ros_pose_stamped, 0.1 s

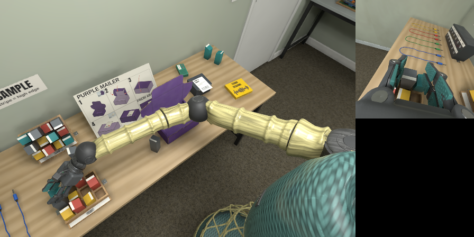R 835 405 172, 20 79 -57, 96 -26 -2, 47. Base. Camera 332 303 1053, 31 -47 -83, -80 -60 4
pose: {position: {x: 0.8347, y: 0.4047, z: 0.1719}, orientation: {x: -0.708, y: -0.534, z: -0.362, w: 0.288}}
gripper: {position: 0.0473}
base: {forward: 0.0000, left: 0.0000, turn_left: 0.000}

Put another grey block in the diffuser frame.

pose: {position: {x: 0.8568, y: 0.3759, z: 0.1976}, orientation: {x: -0.713, y: -0.523, z: -0.369, w: 0.287}}
gripper: {position: 0.0543}
